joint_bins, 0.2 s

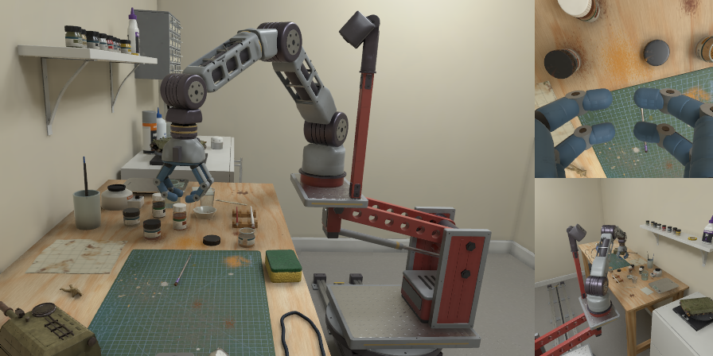R joints -50 46 70 0 64 -117, 752 523 119, 0 0 -100, -97 23 0, 18, tips 18 -17 131, 18 17 131, -18 17 130, -18 -17 130. Torso joints 334. Base. Camera 647 1461 420, -9 -96 -25, -100 8 5

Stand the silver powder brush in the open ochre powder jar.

120 144 103 128 136 123 36 128 128 128 128 128 128 128 128 128 128 128 128 128 128 128 128
